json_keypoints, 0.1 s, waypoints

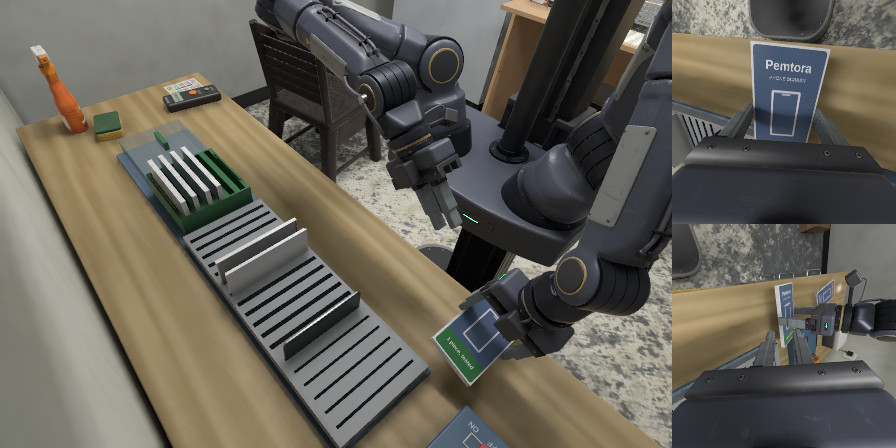R 357 99 995, 1 71 -71, 0 71 71, 25. L 383 238 877, 0 -33 -94, 0 94 -33, 85. Base. Camera 777 316 1449, -45 -52 -73, -77 64 2
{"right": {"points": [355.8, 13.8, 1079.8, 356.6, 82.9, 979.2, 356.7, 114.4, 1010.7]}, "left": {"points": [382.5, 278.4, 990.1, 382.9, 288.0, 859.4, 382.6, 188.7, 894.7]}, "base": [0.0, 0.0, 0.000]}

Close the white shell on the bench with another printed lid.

{"right": {"points": [356.4, 13.6, 1079.3, 356.7, 82.9, 978.8, 357.0, 114.4, 1010.4]}, "left": {"points": [383.8, 271.5, 1005.3, 384.7, 244.9, 878.6, 384.3, 164.3, 932.8]}, "base": [0.1, 0.0, 0.000]}
